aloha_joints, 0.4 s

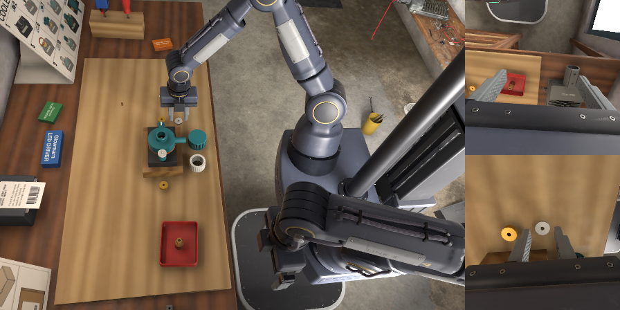R joints 20 36 4 100 -32 42 -83, 460 -329 46, 1 1 -100, -100 -1 -1, 36. L joints -27 -9 -8 115 -20 81 23, 296 217 299, 0 0 -100, 0 100 0, 110. Torso joints 514. Base. Camera 491 411 1013, -17 -51 -84, -99 12 12
[-0.470, -0.161, -0.143, 2.010, -0.358, 1.420, 0.407, 1.00, 0.341, 0.628, 0.065, 1.749, -0.559, 0.736, -1.456, 0.32, 0.514, 0.000, 0.000, 0.000]

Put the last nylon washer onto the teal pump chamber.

[-0.470, -0.161, -0.143, 2.010, -0.358, 1.420, 0.407, 1.00, 0.345, 0.666, 0.051, 1.751, -0.576, 0.693, -1.443, 0.32, 0.514, 0.000, 0.000, 0.000]
